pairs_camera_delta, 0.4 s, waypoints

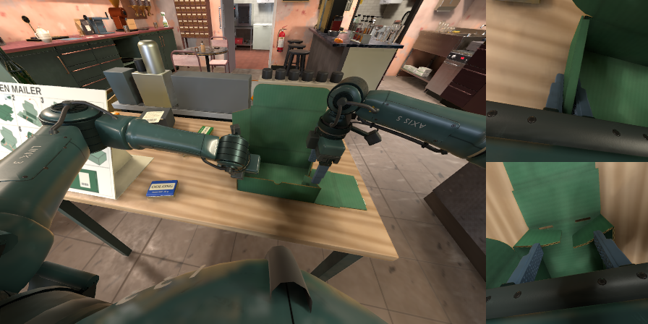R 208 18 470, -1 73 69, -20 67 -71, 78. L 1 21 543, 11 20 97, 98 12 -14, 12. Base. Head 11 43. Camera 410, 0 -73 -68

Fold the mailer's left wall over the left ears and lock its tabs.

R: position x=+0 y=+9 z=+9 rotation rx=-0.4 ry=+0.2 rz=+0.1 grip=+1 | L: position x=-1 y=+16 z=+14 rotation rx=+0.6 ry=+0.0 rz=+0.8 grip=+3 | base forward=+0 left=+0 turn_left=+0.0
